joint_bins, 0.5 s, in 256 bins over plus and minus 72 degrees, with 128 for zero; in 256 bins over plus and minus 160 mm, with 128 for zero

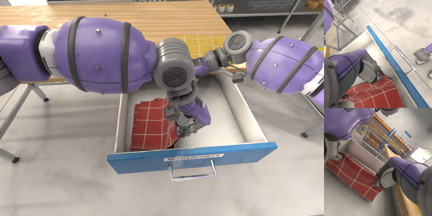R joints 100 44 -72 82 121 -56 -70, 564 -87 769, 6 30 -95, 3 95 31, 0, tips 15 39 126, 22 53 126, 3 52 126, -13 47 122. L joints 124 14 -99 105 86 -62 1, 405 -84 769, 0 31 -95, 2 95 31, 0, tips 15 -38 123, 21 -50 126, 4 -48 125, -12 -47 122. Torso joints 276. Base. Head -5 52. Camera 199 -6 1151, 61 -5 -79, -9 -100 0

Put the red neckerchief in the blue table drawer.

117 130 132 115 137 124 105 0 128 128 128 128 128 128 128 128 128 128 128 128 121 112 121 111 122 132 129 0 128 128 128 128 128 128 128 128 128 128 128 128 127 128 128 128 128 128
